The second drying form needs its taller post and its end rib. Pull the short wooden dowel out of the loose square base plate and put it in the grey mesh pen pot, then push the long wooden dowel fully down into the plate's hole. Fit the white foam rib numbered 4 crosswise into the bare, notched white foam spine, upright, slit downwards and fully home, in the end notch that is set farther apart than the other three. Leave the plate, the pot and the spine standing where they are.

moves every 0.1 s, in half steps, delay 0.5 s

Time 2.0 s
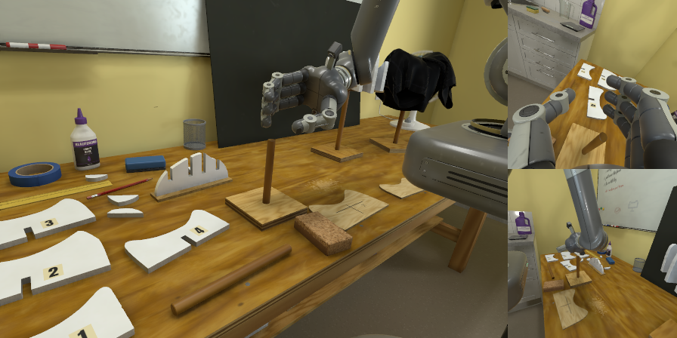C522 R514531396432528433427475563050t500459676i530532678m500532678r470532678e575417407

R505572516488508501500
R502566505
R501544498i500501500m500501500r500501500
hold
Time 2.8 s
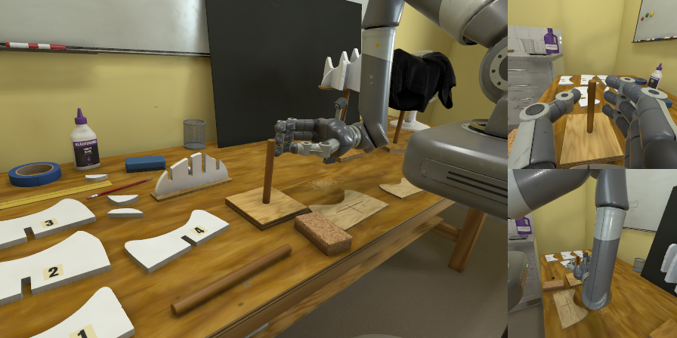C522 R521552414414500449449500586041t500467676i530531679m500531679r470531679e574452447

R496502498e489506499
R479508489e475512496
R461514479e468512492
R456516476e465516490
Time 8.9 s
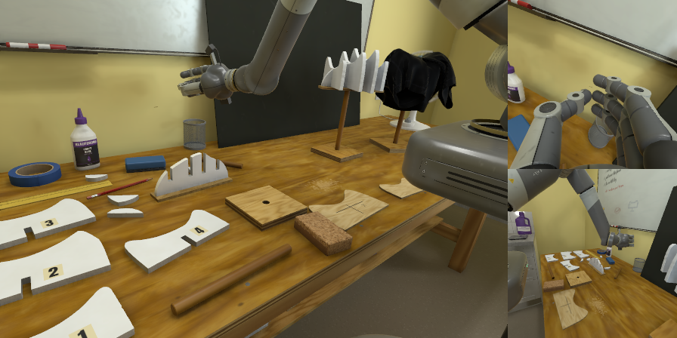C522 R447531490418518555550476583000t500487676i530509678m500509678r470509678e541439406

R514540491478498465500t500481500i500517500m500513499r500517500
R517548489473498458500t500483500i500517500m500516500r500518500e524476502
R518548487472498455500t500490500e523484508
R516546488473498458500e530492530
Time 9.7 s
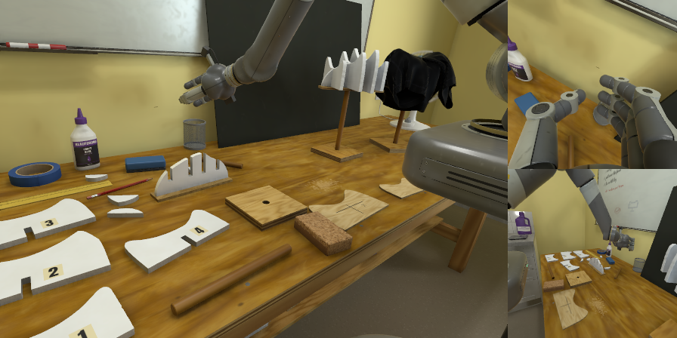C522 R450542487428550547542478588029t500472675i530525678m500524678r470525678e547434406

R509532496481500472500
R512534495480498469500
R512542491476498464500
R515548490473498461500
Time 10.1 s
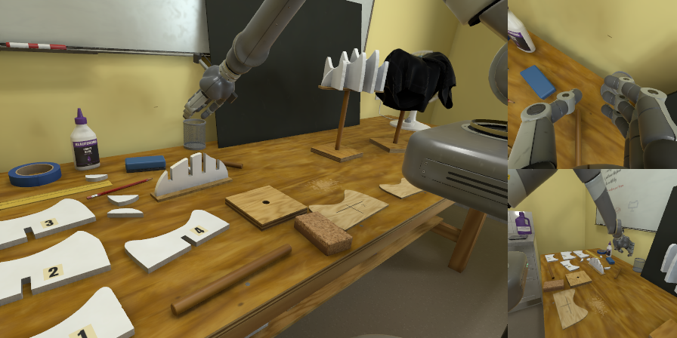C522 R453550485441571539538482591036t500469676i530529678m500528678r470529678e552434415

R513554489473498458500
R513554489473498458500
R511548488476498464500
R507538490481498472500
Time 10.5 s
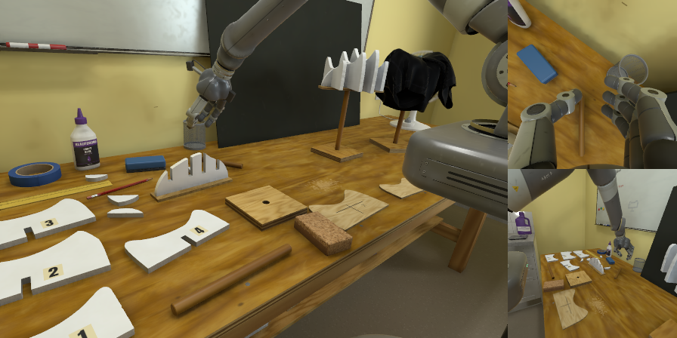C522 R456557484458586529534486593036t500469676i530529678m500528678r470529678e560442431

R504524493490498481500
R504514497496498491500
hold
hold
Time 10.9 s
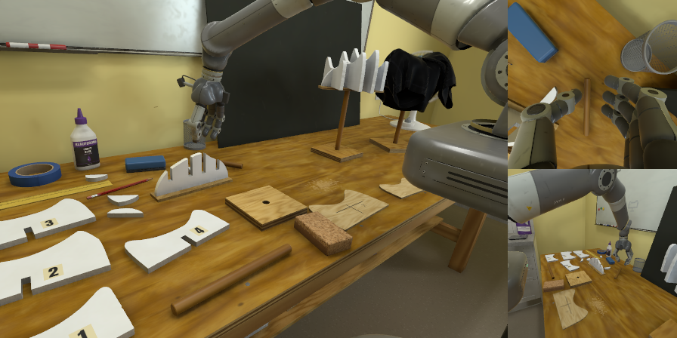C522 R460569481489599507530497595036t500469676i530529678m500529678r470529678e550465440

hold
R499522497e500518509
R499542497500498500500e506538519
R498546499500496500500e504542518
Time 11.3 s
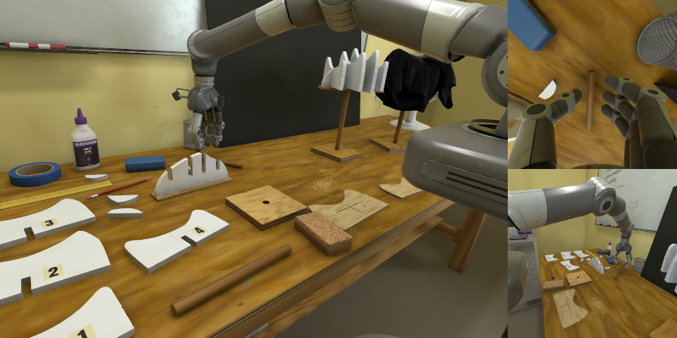C522 R461574480500600500529500596036t500469676i530529678m500529678r470529678e546473441

R497536501e505532512
R499526497e502522508
R501520498e507516508
R500512500
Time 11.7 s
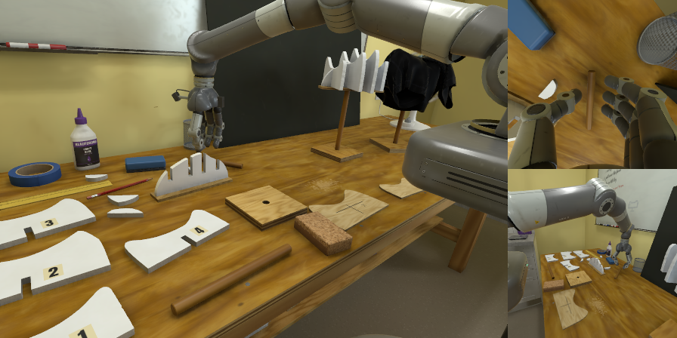C522 R461577480500600500528500596036t500469676i530529678m500529678r470529678e547478443

hold
hold
Rt500503500i500497500m500497500r500497500
Rt500504500i500496500m500496500r500496500
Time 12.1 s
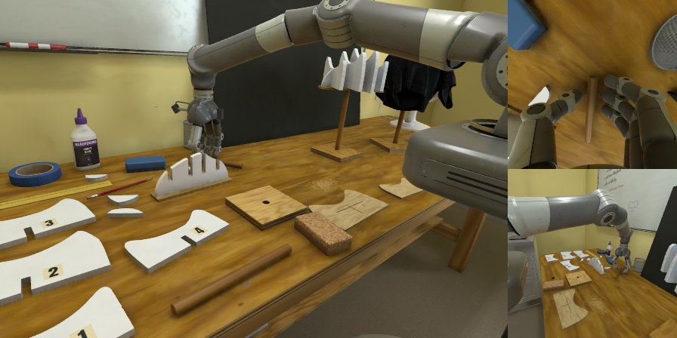C522 R461584480500600500527500596036t500469676i530529678m500529678r470529678e547483445

hold
Rt500504500i500496500m500496500r500496500
Rt500504500i500496500m500496500r500496500
Rt500504500i500496500m500496500r500496500
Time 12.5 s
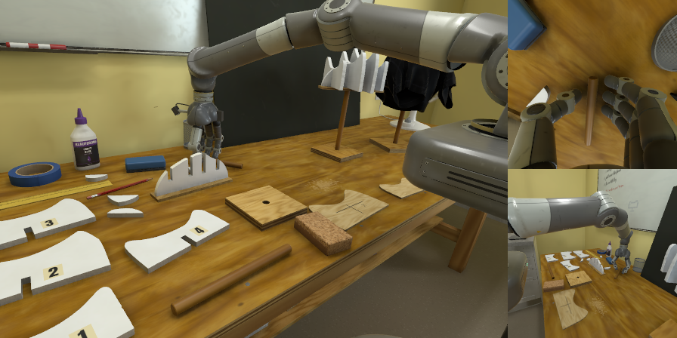C522 R461584480500600500527500596036t500469676i530528678m500528678r470529678e548484445

Rt500504500i500496500m500496500r500496500
Rt500505500i500496500m500496500r500496500
Ri500496500m500496500r500496500
Rt500505500i500496500m500496500r500496500
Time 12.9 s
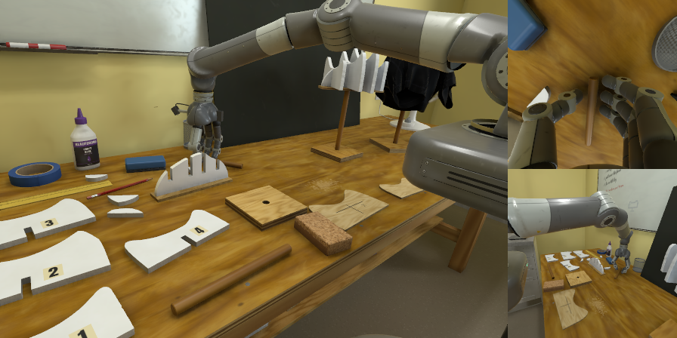C522 R460584480500600500527500596028t500472676i530523678m500523678r470524678e548484445

Rt500505500i500496500m500496500r500496500
Rt500505500i500496500m500496500r500496500
Rt500505500i500496500m500496500r500496500
Rt500501499i500496500m500499500r500496500
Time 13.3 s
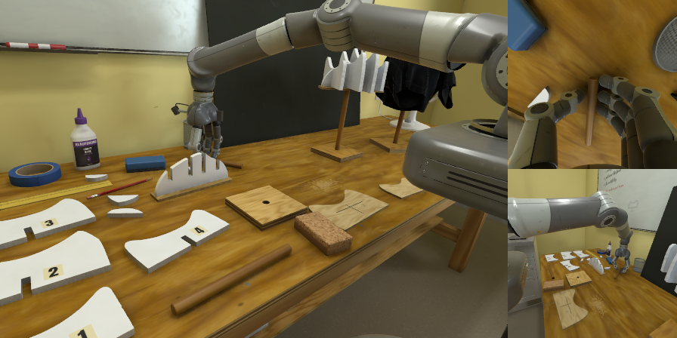C522 R460584479500600499527501596020t500475676i530519678m500519678r470519678e548484445

Rt500502499i500501500r500501500
Rt500505498i500499499m500499499r500499499
Rt500509497i500498499m500497499r500498499
Rt500510497i500497499r500497499
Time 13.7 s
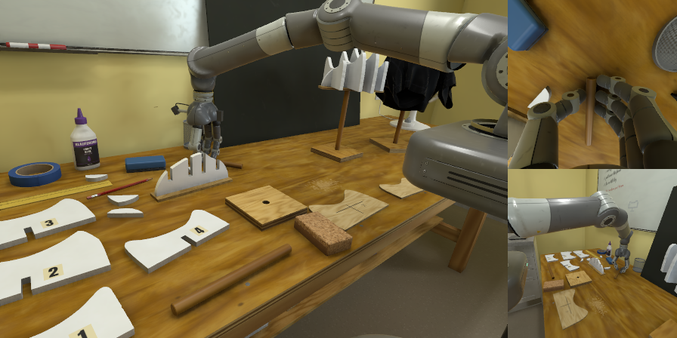C522 R460584479500600499527501596015t500477676i530515678m500515678r470516678e548484445

hold
Rt500508498m500496499r500497499
Ri500496499
Rt500507498
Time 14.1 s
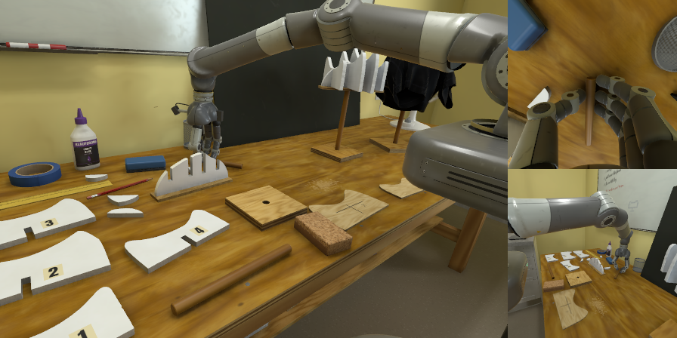C522 R460584480500600499527501596014t500478676i530515678m500515678r470515678e548484445

hold
R504504502
R504498502
R502490501e503500504
R500482500e508500506
R500480500e508500506
R500488500e504498502
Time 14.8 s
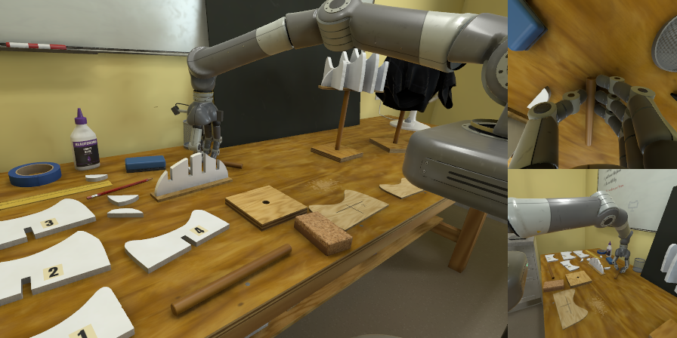C522 R460584480500600500527500596013t500479676i530514678m500515678r470515678e548484445

hold
hold
R500472500t500508497i500496498m500495498r500496498e511496506
R500446500t500512496i500494498m500493498r500494498e517494511
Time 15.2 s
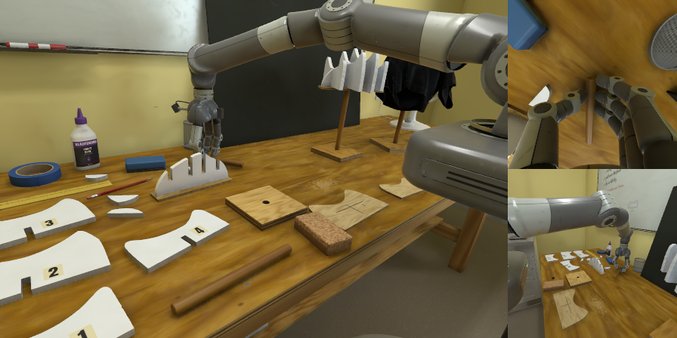C522 R461581480500600500527500596013t500479676i530514678m500515678r470515678e549484446

R502432501t500511496i500495498r500495498e516486509
R500434500502500501500t500508497i500496499r500496499e512474502
R495436504504502505500t500496503i500501502m500500502r500501502
R493440505507504508500t500497504i500500503m500498502r500500503
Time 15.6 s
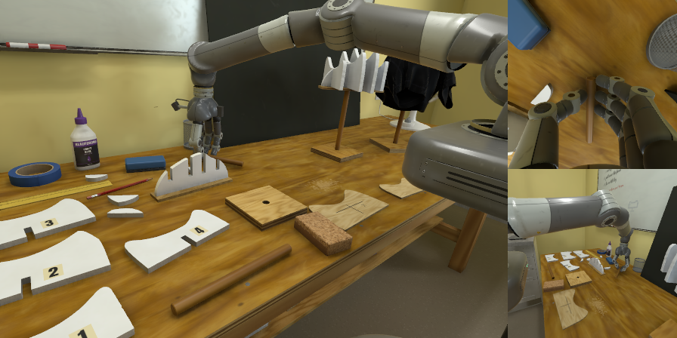C522 R460579480500600500527500596008t500482675i530513677m500513677r470513677e550483447

R491452509510504510500t500498503i500499502m500497501
R494478506508502506500t500502502i500497501m500497500r500496501
Rt500504501i500497500
Rt500502500i500499499r500499499
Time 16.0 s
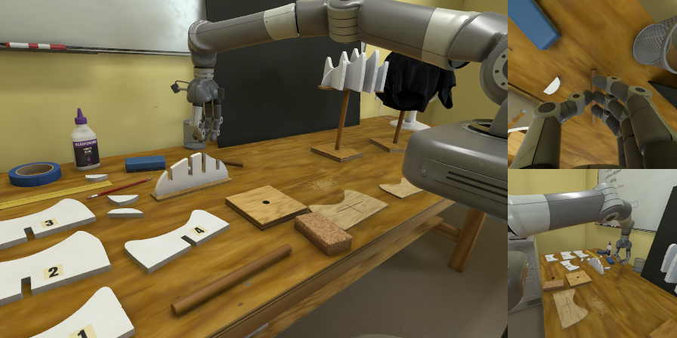C522 R460564480498600502528499596000t500489673i530508676m500510677r470509676e554477448

R500500500t500506497i500496498m500495498r500496498
Rt500503498i500498499m500496498r500498499
Ri500499500
Rt500497502i500508503m500502501r500508503
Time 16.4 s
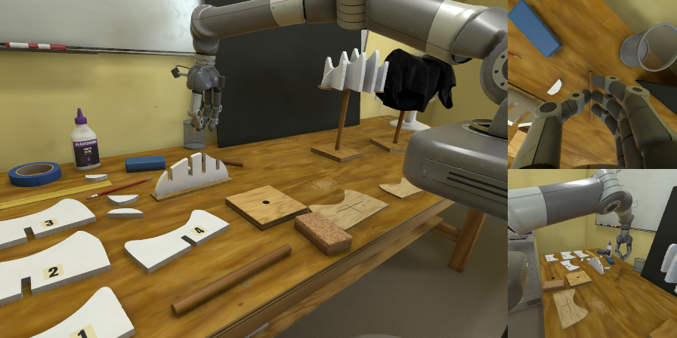C522 R459558482493600507529495595000t500487676i530507679m500508679r470508679e557472448

Rt500480507i500540509m500522506r500540509
Rt500449509i500584501m500550507r500584501
Rt500432502i500602481m500560503r500602481
Rt500442496m500559494r500575476
Rt500462492i500539480
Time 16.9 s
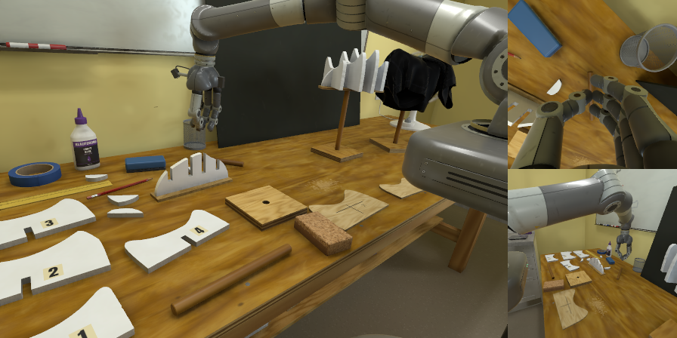C522 R459558482493600507529495595000t500488676i530506678m500509679r470506678e556472448

Rt500478493i500516489m500522493r500515489
Ri500510492r500510491
Rm500503498
R503508499t500505498m500492499r500505496
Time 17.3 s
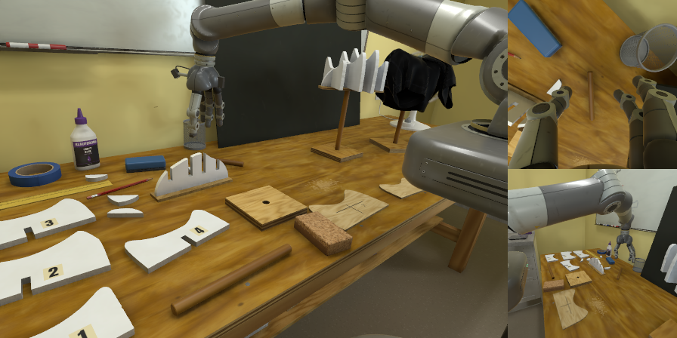C522 R459558482493600507529495595115t500430683i530605671m500568685r470606671e556472448

R507522499498498499500t500510499m500488500
R509532500497496496500i500501499m500488500
R509534500497496496500t500509499m500488500
R508534498496496498500t500508499m500488500
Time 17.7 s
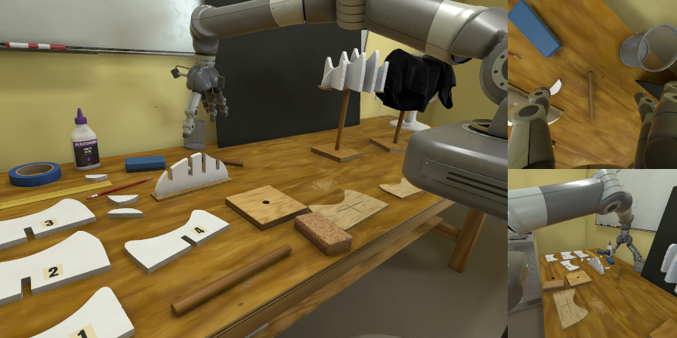C522 R459558482493600507529495595152t500410677i530623658m500589678r470622658e556472448

R510532499496498498500t500507500m500488500
R509532500497498496500t500507500m500488500
R509534500497496496500t500507500m500488500
R508534498496496498500t500508500m500488500
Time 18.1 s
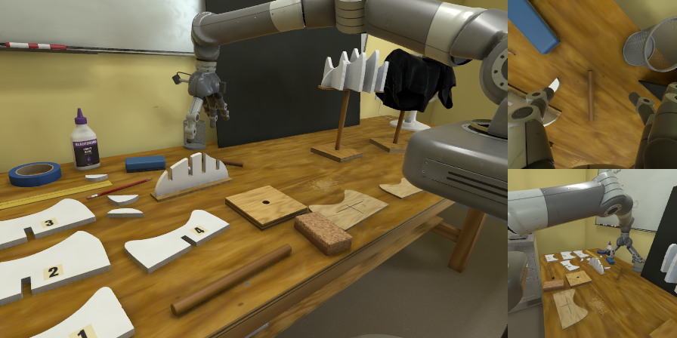C522 R460564481495600506527496596131t500420676i530624658m500575678r470625657e556475449

R509532500496498498500t500508500m500488500
R509532500497498496500t500509499m500488496
R507532499497496496500t500510500m500488491
R505522498t500510500m500487485
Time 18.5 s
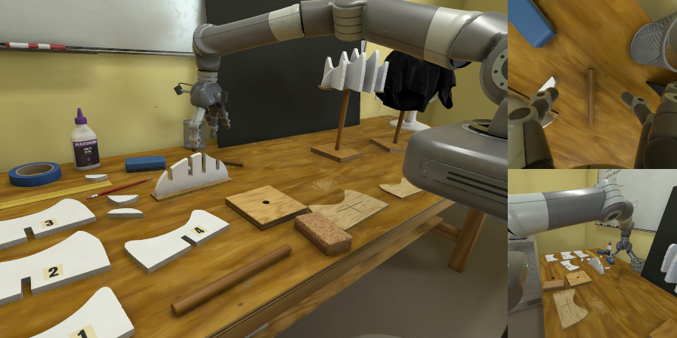C522 R462571481497600503525498597111t500428676i530623658m500562678r470625657e556478450

Rt500510500m500488486
R502500501500500500500t500510500m500489491
Rt500510496m500491496
Rt500512490m500497499
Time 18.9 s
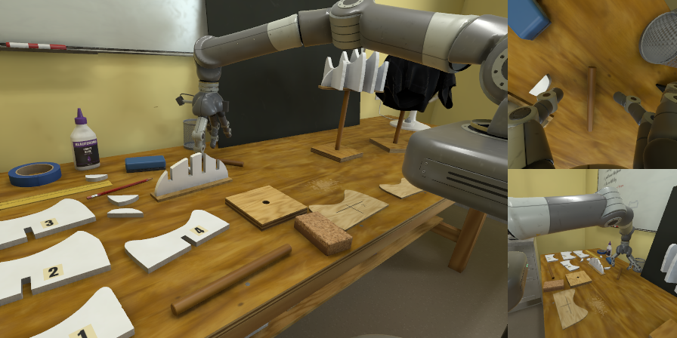C522 R464578481499600501523499597086t500437676i530623658m500546676r470625657e556483451

Rt500512486m500497500
Rt500512485
Rt500511490
Rt500508495
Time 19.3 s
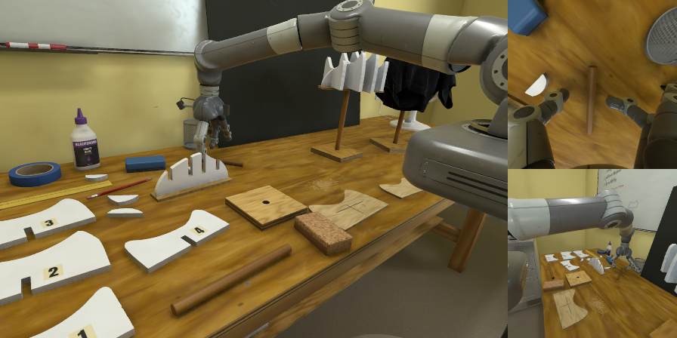C522 R465580481500600500522500598057t500449675i530623658m500530660r470625657e555485451

Rt500504500m500498499
Rt500499503i500499500m500491496r500498502
Rt500498501i500502498m500500499r500499500
Rt500503500i500503497m500502501
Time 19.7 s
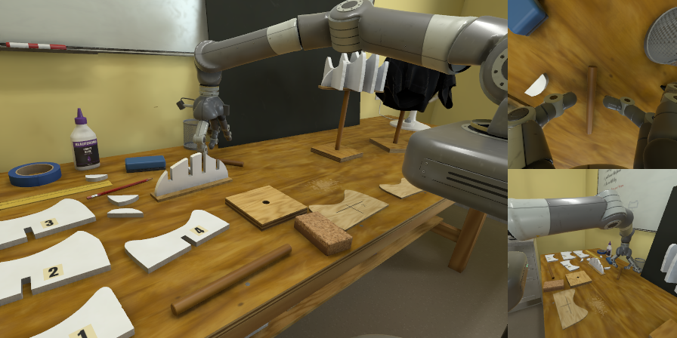C522 R465580481500600500522500598040t500464661i530623658m500527660r470625657e555485451

Rr500502498
Rt500503499r500503497
R503500499r500503497
R518504496i500504496r500505496
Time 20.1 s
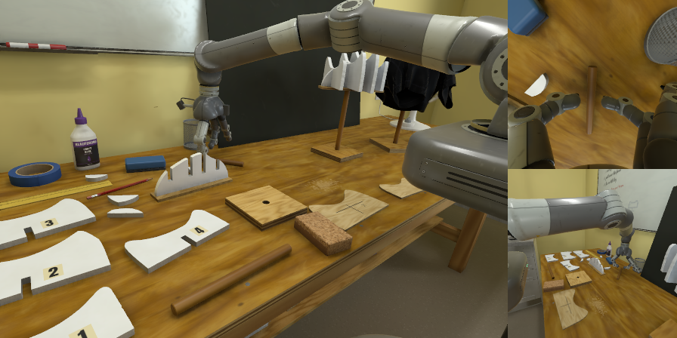C522 R465580481500600500522500598031t500468659i530621660m500522658r470624657e555485451

R540508492r500503497
R558510490
R561512487498498499500i500503497r500505496
R556514489r500505496
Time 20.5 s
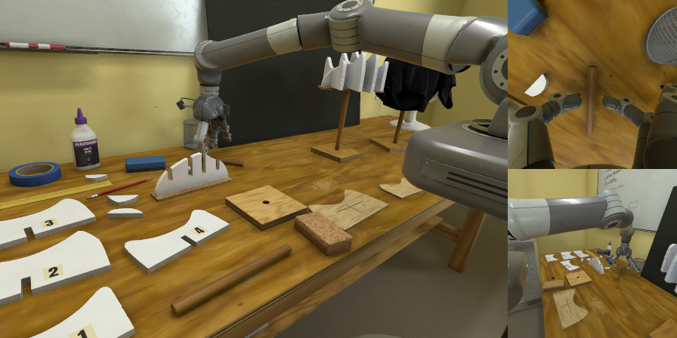C522 R465580481500600500522500598032t500471658i530622660m500526660r470621660e555485451

R549516490
R532522495500500500500
R515528497i500503497
R503528499
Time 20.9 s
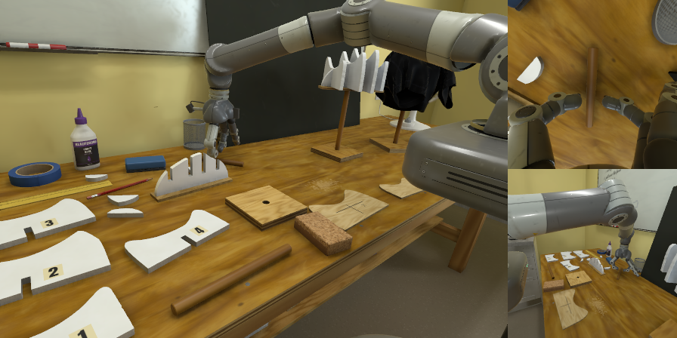C522 R476582479500600500521500598032t500471658i530621660m500526660r470620661e566479455

R501520498
R500510500i500503497
Ri500501499
hold
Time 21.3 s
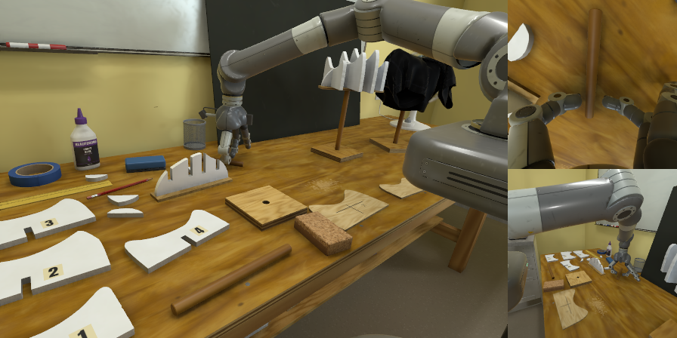C522 R483586477500600500521500598032t500471658i530621660m500526660r470625657e572478458

Ri500504496
Rt500503500i500506494m500498500
Rt500505500i500505495m500496500
hold
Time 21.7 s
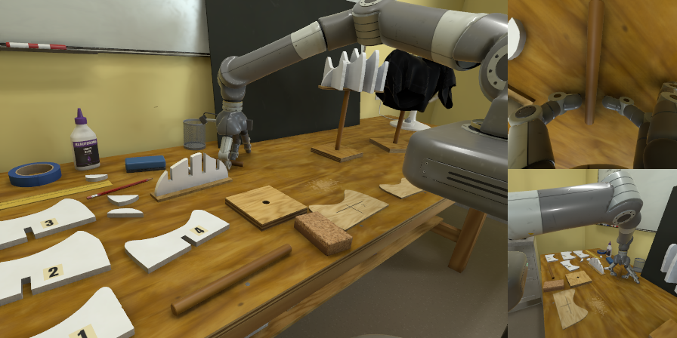C522 R483589477500600500521500598032t500471658i530620661m500526660r470625657e571480458

Rm500496500
Rt500503501m500496501
Rm500496501
Rt500503500m500496500
Rt500504500m500495500
Rt500504500m500495500
Rt500504500m500495500
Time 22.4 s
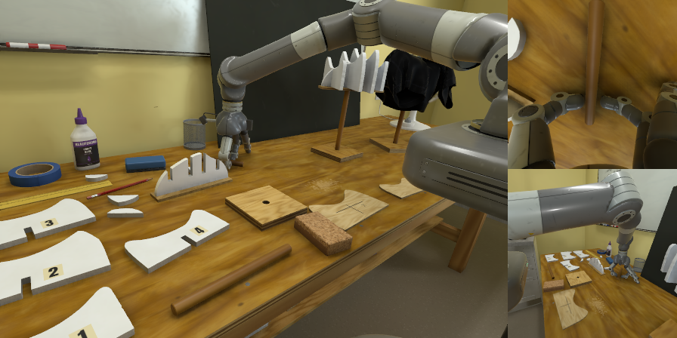C522 R483590477500600500521500598023t500475657i530620661m500522659r470625657e571480458

Rt500500499i500504496m500499499r500499501
Rt500501498i500501499m500496497r500496504
Ri500497503r500493506
Rt500503499i500495504m500495498r500492507
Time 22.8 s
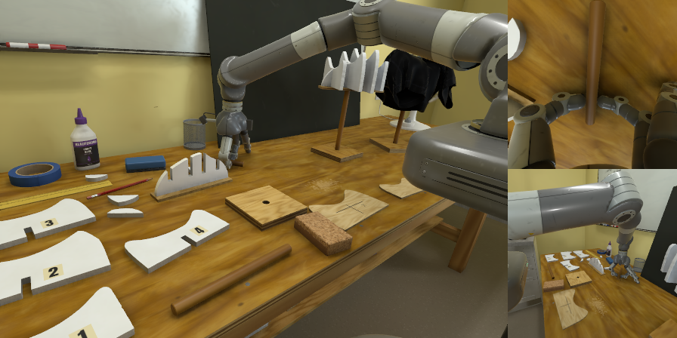C522 R483589477500600500521500598016t500478658i530620661m500517660r470625657e571480458

Ri500493505m500496499r500492506
Ri500493506r500492506
Ri500492506
Ri500492506m500495498r500492506
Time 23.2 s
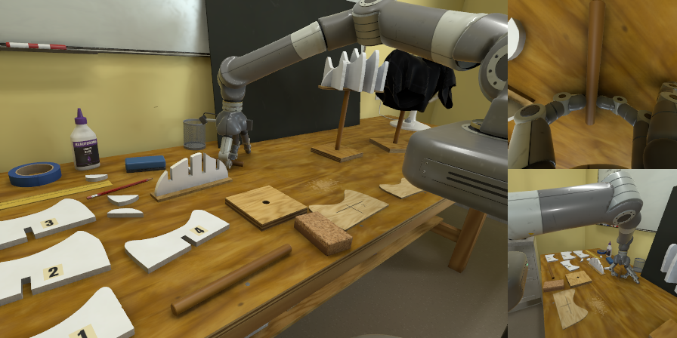C522 R483590477500600500521500598014t500478657i530620661m500516659r470623659e571480458

R499498497
R500490496
R500486496
R500484500
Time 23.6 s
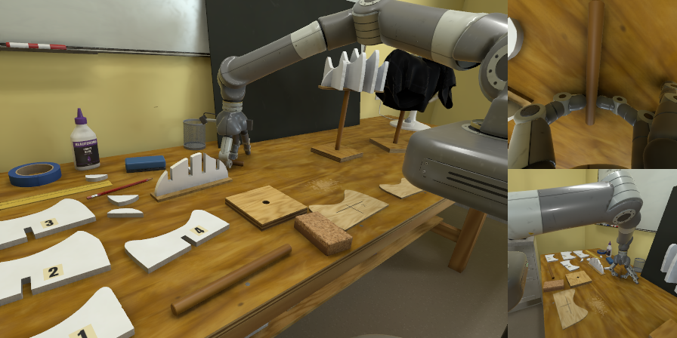C522 R483589478500600502521498598014t500479657i530617664m500516660r470617663e571479458

R499482502i500497502r500497502
R500480500
R501486498
hold
